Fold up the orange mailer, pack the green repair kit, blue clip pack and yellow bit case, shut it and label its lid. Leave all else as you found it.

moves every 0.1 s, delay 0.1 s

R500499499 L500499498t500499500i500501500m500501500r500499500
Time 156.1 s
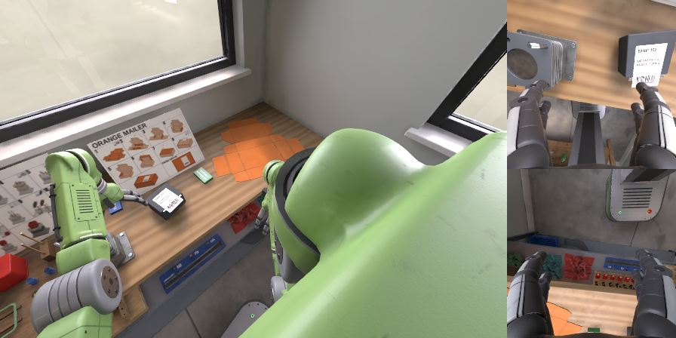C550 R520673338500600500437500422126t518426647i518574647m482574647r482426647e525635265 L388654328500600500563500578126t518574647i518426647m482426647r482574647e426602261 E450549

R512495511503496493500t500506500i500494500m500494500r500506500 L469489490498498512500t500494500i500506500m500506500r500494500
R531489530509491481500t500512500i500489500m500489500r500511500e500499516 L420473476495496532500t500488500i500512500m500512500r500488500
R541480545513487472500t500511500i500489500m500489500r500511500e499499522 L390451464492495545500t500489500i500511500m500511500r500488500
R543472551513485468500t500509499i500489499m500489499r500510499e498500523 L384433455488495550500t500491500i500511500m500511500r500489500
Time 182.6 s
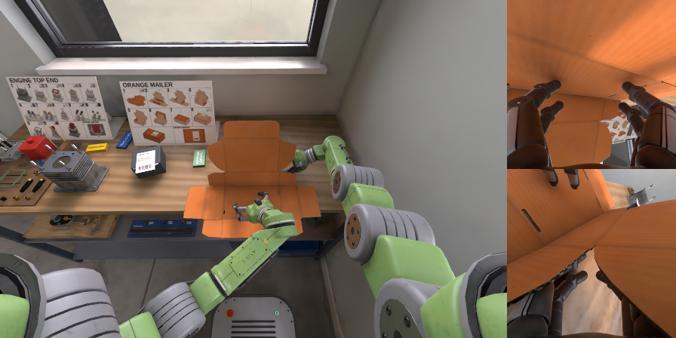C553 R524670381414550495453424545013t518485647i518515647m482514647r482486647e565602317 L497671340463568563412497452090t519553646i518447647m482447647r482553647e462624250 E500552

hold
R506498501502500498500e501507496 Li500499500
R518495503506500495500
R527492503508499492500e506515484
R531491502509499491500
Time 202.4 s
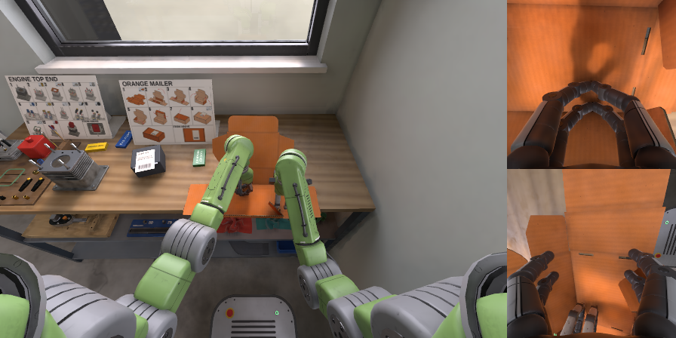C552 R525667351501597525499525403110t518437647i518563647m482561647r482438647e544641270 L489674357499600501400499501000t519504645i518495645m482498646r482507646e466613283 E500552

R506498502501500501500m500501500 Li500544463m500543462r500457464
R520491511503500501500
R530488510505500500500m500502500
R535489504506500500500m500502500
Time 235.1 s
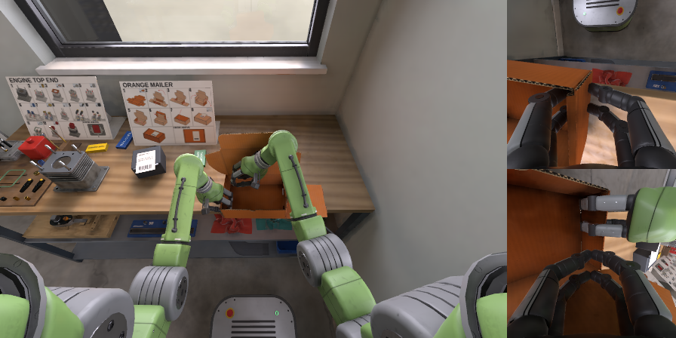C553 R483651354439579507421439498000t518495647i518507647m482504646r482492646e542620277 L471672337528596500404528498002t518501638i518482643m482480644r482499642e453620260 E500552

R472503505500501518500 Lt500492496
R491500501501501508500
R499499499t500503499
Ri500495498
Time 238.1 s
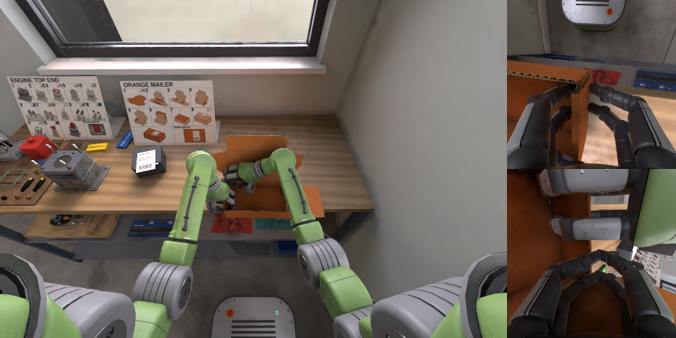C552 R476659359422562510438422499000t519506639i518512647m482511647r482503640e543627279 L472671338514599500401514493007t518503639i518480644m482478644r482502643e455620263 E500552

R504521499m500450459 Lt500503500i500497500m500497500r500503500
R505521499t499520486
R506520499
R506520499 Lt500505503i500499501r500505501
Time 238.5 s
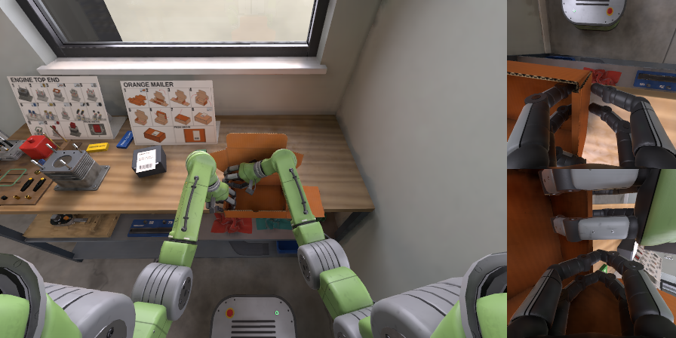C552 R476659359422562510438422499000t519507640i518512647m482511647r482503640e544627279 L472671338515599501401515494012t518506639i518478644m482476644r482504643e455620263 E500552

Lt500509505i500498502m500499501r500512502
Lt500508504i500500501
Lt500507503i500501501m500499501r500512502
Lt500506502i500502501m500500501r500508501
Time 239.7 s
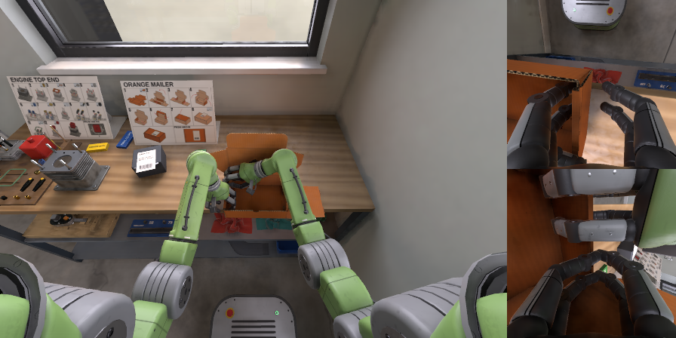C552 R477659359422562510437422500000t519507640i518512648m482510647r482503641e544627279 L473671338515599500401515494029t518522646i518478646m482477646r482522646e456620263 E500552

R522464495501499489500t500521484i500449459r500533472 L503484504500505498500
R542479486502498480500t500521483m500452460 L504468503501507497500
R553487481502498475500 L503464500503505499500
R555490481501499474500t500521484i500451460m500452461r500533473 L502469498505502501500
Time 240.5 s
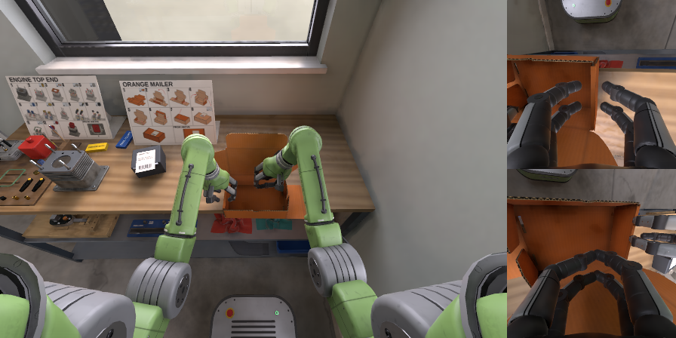C552 R511647349460591509408460497000t518496644i518508647m482509647r482498643e548618272 L475653340514599508401514503028t518522646i518478646m482477646r482522646e456613262 E500552

R558502489495500488500t500464496m500542497 L527496509501500505500t500496500i500504500m500504500r500496500
R558501488495500489500t500484497 L529498509500500505500t500496500i500504500m500504500r500496500
R557503486495501490500m500505498r500495498 L528501508500499506500t500496500m500504500r500496500
R555506484496501492500 L526505508501499505500t500496500i500504500m500504500r500496500
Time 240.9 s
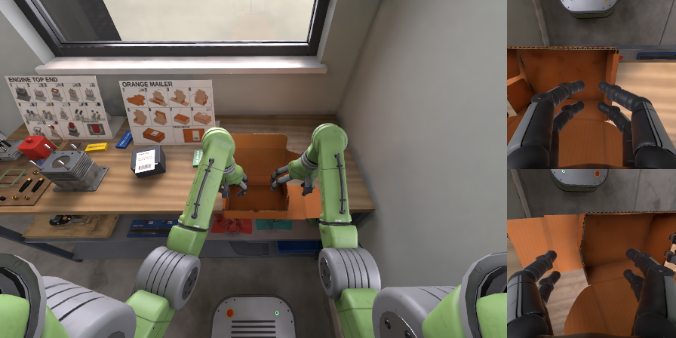C553 R536648345475597504403475499107t518438647i518561647m482562647r482438647e552614269 L485651344507599509400506502018t518517646i518483646m482482646r482517646e460611267 E500552

R551513478497501496500 L518522507500500503500t500496500i500504500m500504500r500496500
R546520473497501501500 L510539507498500502500t500496500m500504500r500496500
R542526468497501504500 L503549507495500501500t500496500i500504500m500504500r500496500
R540529466498502506500 L501551507494500500500t500496500i500504500m500505500r500495500
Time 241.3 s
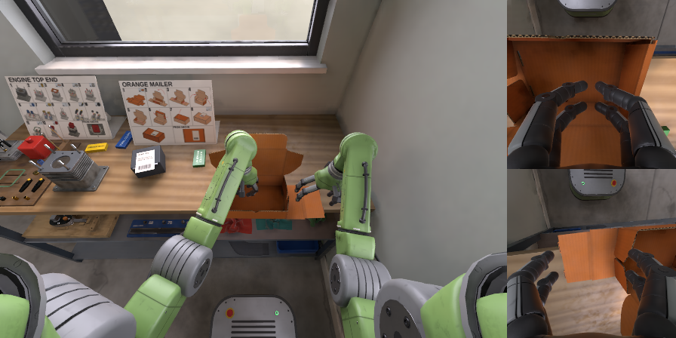C553 R558654336480598500402480502110t518437647i518563647m482563646r482437646e556615264 L493660348500600507400500501008t518511646i518487646m482486646r482513646e465613273 E500552

R539530465498502507500e506505481 L499543504496500499500t500496500i500504500m500505500r500495500e502516510
R538531466498502508500e503497491 L499531501t500496500i500504500m500505500r500495500e500516502
R533532470499501507500 L498518498t500497501i500503501m500504501r500496501
R527537477499501505500 Li500503501m500504501
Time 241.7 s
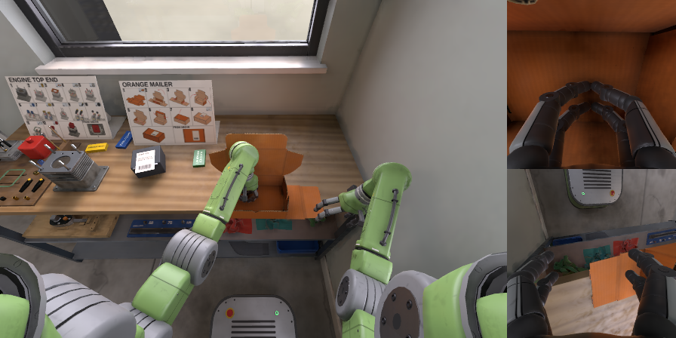C552 R575667322468595498405468505110t518437647i518563647m482563646r482437646e559617257 L494675351500600501400500501000t519506646i518491646m482492646r482507646e466618278 E500552

R517544490 Li500504501m500504500
R508548501 Lt500495498i500508497m500510496r500490496
R502544509501500499500 Lt500481489i500527484m500529482r500471482
R501536515502500498500 Lt500470479i500541468m500542466r500457466
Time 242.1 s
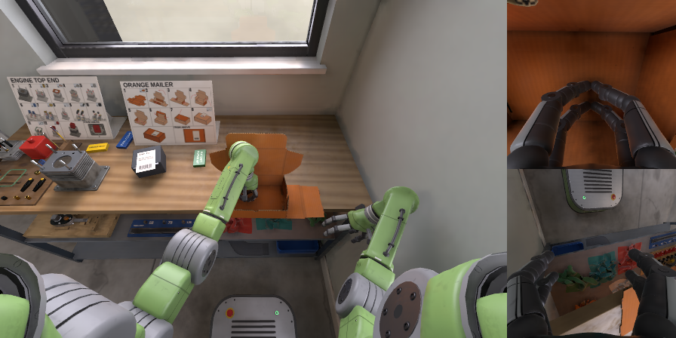C552 R583684317463593497407463506110t518437647i518563647m482563646r482437646e561625257 L494674352501600502400501501000t519506647i518492647m482493647r482506647e466618279 E500552

R501520525503500498500 Lt500467476i500544463m500545461r500454460
R500506532504501499500 Li500543465r500455462
R500500523503501499500 Lt499469478m500544463
R500500509
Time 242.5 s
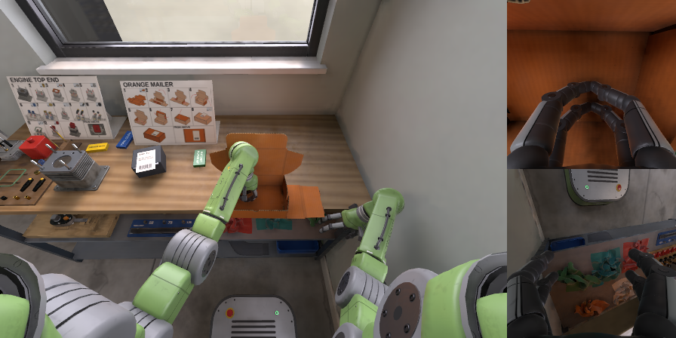C552 R584694326463593501407463505110t518437647i518563647m482563646r482437646e564629262 L493675352500600502400500501000t519503645i518494645m482495645r482504645e467618279 E500552

hold
R499499502
hold
hold
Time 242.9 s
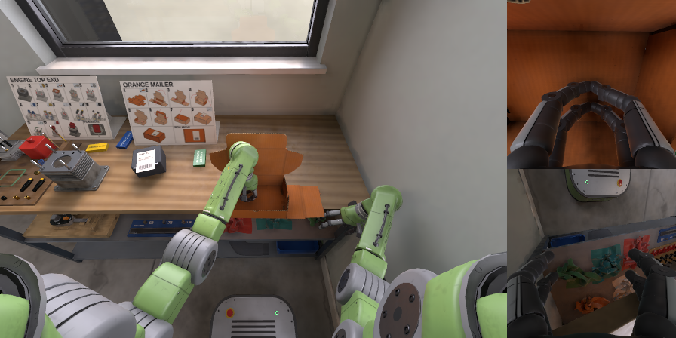C552 R584694328464593502407464505110t518437647i518563647m482563646r482437646e564629263 L493675352500600502400500501000t519503645i518494645m482495645r482504645e466618279 E500552

Rm500500501
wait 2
R499501502
hold
R500500502
Rm500501499
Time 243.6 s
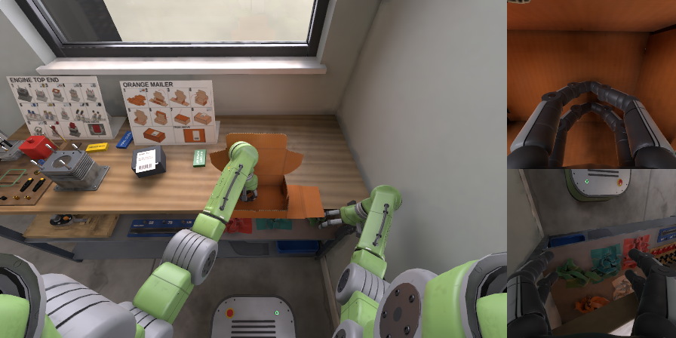C552 R583694328464593502407464505110t518437647i518563647m482562647r482437646e564629263 L493675352500600502400500501000t519503645i518494645m482495645r482504645e466618279 E500552

hold
Rt500501500r500501500
R498492501t500506500i500494500m500495500r500507500
R496477502t500512500i500489500m500489500r500512500
R494467502t500511500i500488500m500488500r500513500
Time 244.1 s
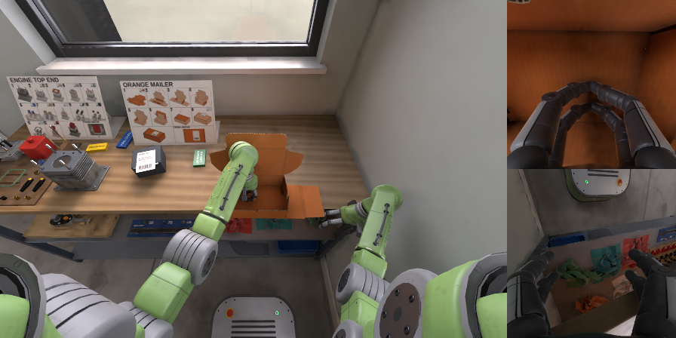C552 R583691328464593502407464505103t518440647i518560647m482559647r482441646e564628263 L493675352500600502400500501000t519503645i518494645m482496645r482504645e466618279 E500552

R493462503t500507500i500488500m500489500r500513500
R490459503500500502500t500504500i500488500m500488500r500513500
R484457503500499505500t500504500i500488500m500489500r500506500
R477458504499495508500t500506500i500495500m500495500r500505501
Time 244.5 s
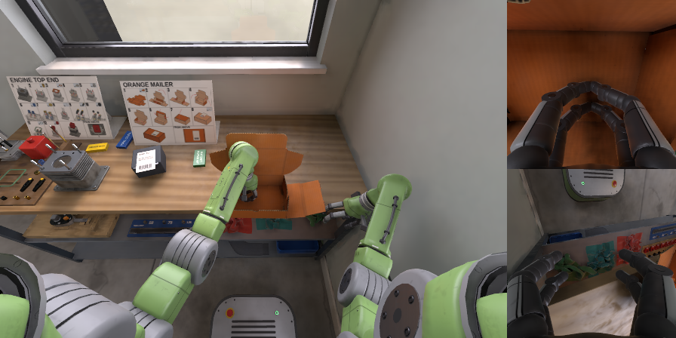C552 R580674329463593503407463505078t518450647i518545647m482543647r482457646e563620262 L493675352500600502400500501000t519503645i518494645m482495645r482504645e467618279 E500552

R470461507499489509500t500508500i500495500m500497500r500504500
R464466511499485509500t500509500
R461471514499483509500t500508499i500483497m500485497r500516497
R459478516498487507500t500520496i500466491m500469491r500533491e498485518 Le499506496
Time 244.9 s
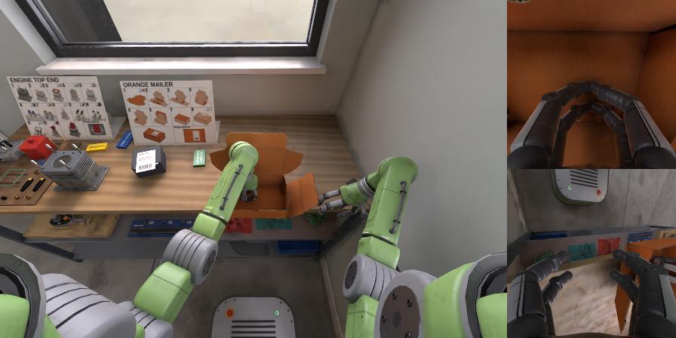C552 R568660331454589497412454493064t518459647i518539647m482537647r482461646e562611265 L493675352500600502400500501000t519503645i518494645m482495645r482504645e466618279 E500552

R458484518499493505500t500501500i500503500m500505500r500497501
R455491518500499502500m500518503
R453496516500504500500m500527505r500481504
R453503511500508497500i500508501m500518501
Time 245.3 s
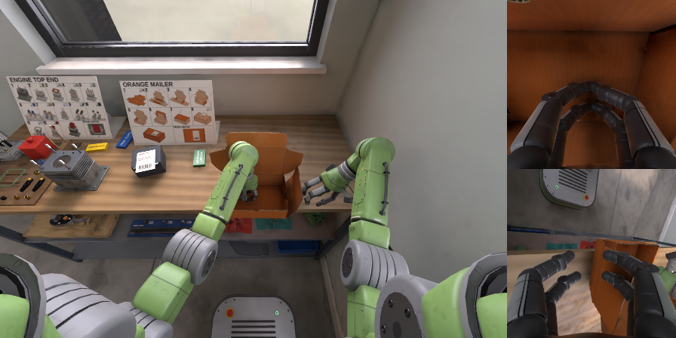C552 R547652338449585490416448484053t518464646i518533646m482534646r482466647e558608271 L493675352500600502400500501000t519503645i518494645m482495645r482504645e466618279 E500552

R456509505501510494500m500512500
R463514500501511491500
R472520498501510490500m500507500
R483517498501507492500m500503500
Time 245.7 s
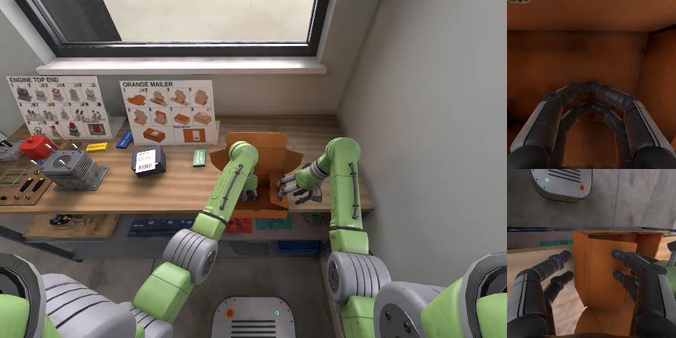C552 R530656339458591498410458496059t518463647i518537646m482546647r482462647e552615265 L493675352500600502400500501000t519503645i518494645m482495645r482504645e467618279 E500552

Rm500495500
Rm500492500
Rm500492500
Ri500501501
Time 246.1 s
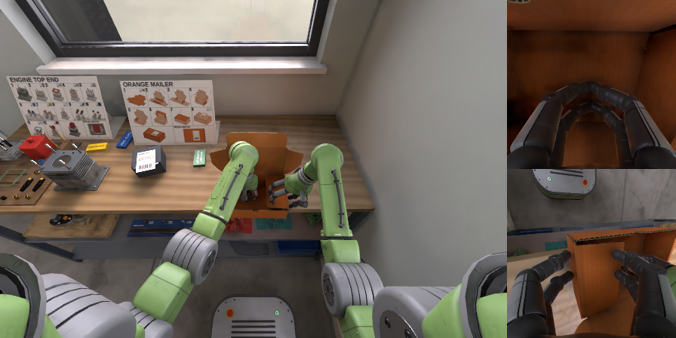C552 R528659339462593501407462500059t518463647i518538646m482543647r482462647e552616263 L494675352500600502400500501000t519503645i518494645m482495645r482504645e467618279 E500552

R499504501499500498500
R498508501499501495500t500501500r500501500
R499510500500501493500t500505500i500495500m500495500r500505500
R500509500500500492500
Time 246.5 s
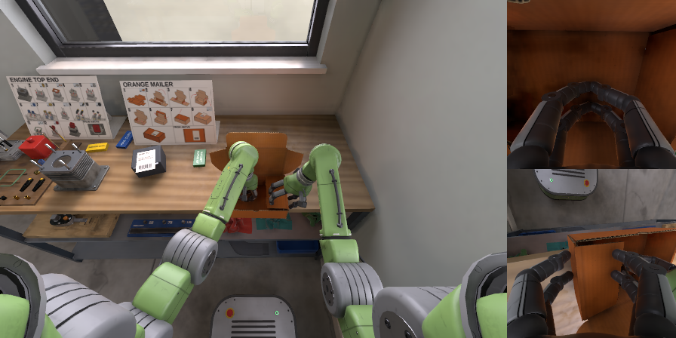C552 R527660339465594500406465500060t518463647i518539647m482539647r482462647e551616264 L493675352500600502400500501000t519503645i518494645m482495645r482504645e467618279 E500552

R501509500500500491500t500505500m500495500r500505500
R501509501500500490500t500500499i500500499m500500499r500505500
R501509501500500490500t500499500m500501500r500505500
R501508501500500490500i500501500r500505500
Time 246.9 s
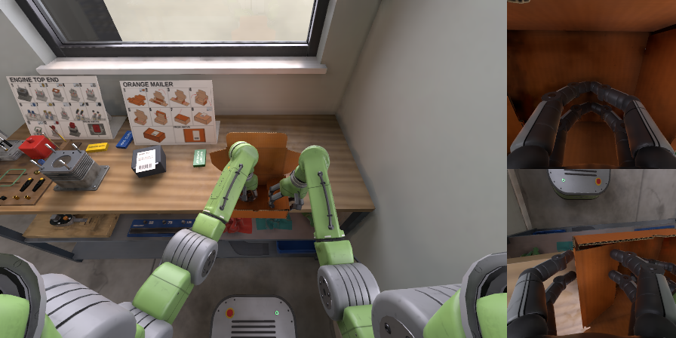C552 R528664338477597500403477500052t518467646i518535647m482535647r482468647e550617263 L494675352500600502400500501000t519503645i518494645m482495645r482504645e467618279 E500552

R501508501499500490500r500505499
R501508501499500490500r500505500
R502507501500500491500r500505500
R503505501500500492500r500500501
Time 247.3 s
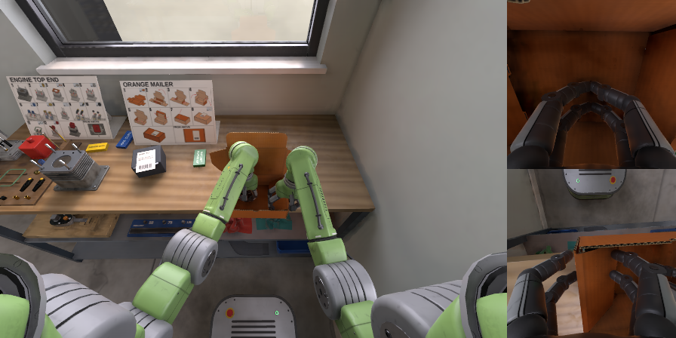C552 R529667338493600500400493500055t518466647i518537646m482537647r482474647e548618264 L494675352500600502400500501000t519503645i518494645m482495645r482504645e467618279 E500552

R503505501500500494500t500507499i500490499m500490499r500507498
R503506501r500507498
R504506501t500507499i500490499m500490499r500508498
R504505502t500505500i500491499m500491499r500506499
